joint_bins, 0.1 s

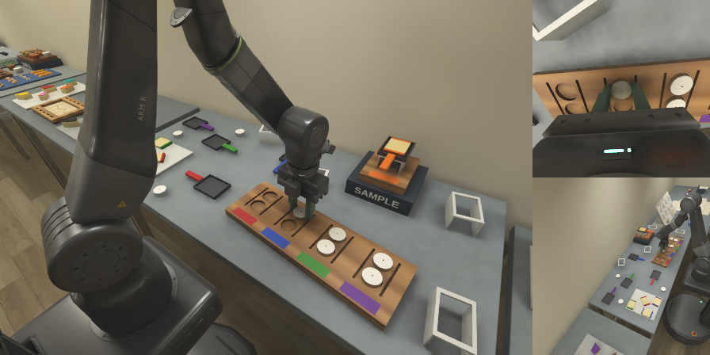R joints 14 36 106 0 38 -8, 427 -159 38, 0 0 -100, -11 -99 0, 37. Torso joints 500. Base. Camera 26 -385 512, 60 50 -62, 60 -80 -5

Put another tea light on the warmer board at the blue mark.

128 128 128 128 128 128 125 128 128 128 128
